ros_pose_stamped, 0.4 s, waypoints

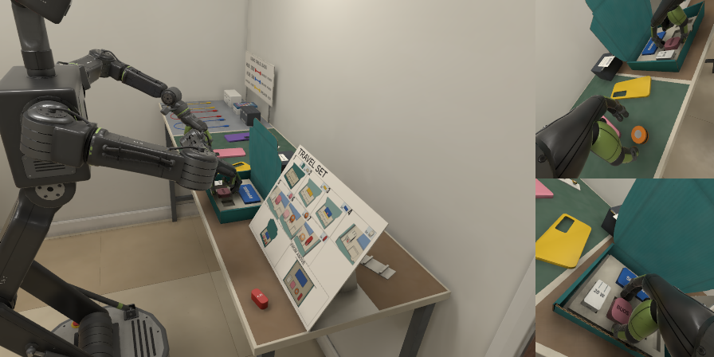R 495 14 32, -1 -1 -100, 100 -2 -1, 50, tips 15 14 124, 24 79 125, 6 79 125, -10 41 60, -21 39 55. L 470 316 71, 0 0 -100, -83 56 0, 56, tips 15 -11 124, 24 -82 126, 6 -82 125, -10 -40 66, -21 -39 59. Base. Camera 181 -1074 680, 36 81 -47, 93 -37 6
right_pose: {position: {x: 0.4948, y: 0.0142, z: 0.0318}, orientation: {x: -0.715, y: -0.699, z: 0.005, w: 0.001}}
right_gripper: {position: 0.0500}
right_thumb: {thumb_x: 0.0146, thumb_y: 0.0139, thumb_z: 0.1245}
right_index: {index_x: 0.0236, index_y: 0.0789, index_z: 0.1253}
right_middle: {middle_x: 0.0061, middle_y: 0.0789, middle_z: 0.1253}
right_ring: {ring_x: -0.0097, ring_y: 0.0413, ring_z: 0.0601}
right_little: {little_x: -0.0213, little_y: 0.0395, little_z: 0.0546}
left_pose: {position: {x: 0.4702, y: 0.3164, z: 0.0715}, orientation: {x: -0.470, y: 0.883, z: -0.001, w: 0.002}}
left_gripper: {position: 0.0558}
left_thumb: {thumb_x: 0.0149, thumb_y: -0.0111, thumb_z: 0.1244}
left_index: {index_x: 0.0236, index_y: -0.0820, index_z: 0.1256}
left_middle: {middle_x: 0.0064, middle_y: -0.0817, middle_z: 0.1255}
left_ring: {ring_x: -0.0096, ring_y: -0.0400, ring_z: 0.0659}
left_little: {little_x: -0.0211, little_y: -0.0387, little_z: 0.0592}
base: {forward: 0.0000, left: 0.0000, turn_left: 0.000}

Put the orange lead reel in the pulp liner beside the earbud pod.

right_pose: {position: {x: 0.4940, y: 0.0025, z: 0.0632}, orientation: {x: -0.715, y: -0.700, z: 0.001, w: 0.005}}
right_gripper: {position: 0.0609}
right_thumb: {thumb_x: 0.0146, thumb_y: 0.0049, thumb_z: 0.1245}
right_index: {index_x: 0.0236, index_y: 0.0879, index_z: 0.1253}
right_middle: {middle_x: 0.0061, middle_y: 0.0879, middle_z: 0.1253}
right_ring: {ring_x: -0.0097, ring_y: 0.0406, ring_z: 0.0655}
right_little: {little_x: -0.0214, little_y: 0.0397, little_z: 0.0597}
left_pose: {position: {x: 0.4701, y: 0.3157, z: 0.0717}, orientation: {x: -0.471, y: 0.882, z: -0.001, w: 0.002}}
left_gripper: {position: 0.0560}
left_thumb: {thumb_x: 0.0150, thumb_y: -0.0116, thumb_z: 0.1244}
left_index: {index_x: 0.0236, index_y: -0.0821, index_z: 0.1257}
left_middle: {middle_x: 0.0063, middle_y: -0.0817, middle_z: 0.1256}
left_ring: {ring_x: -0.0096, ring_y: -0.0401, ring_z: 0.0657}
left_little: {little_x: -0.0209, little_y: -0.0386, little_z: 0.0592}
base: {forward: -0.0004, left: 0.0001, turn_left: 0.000}
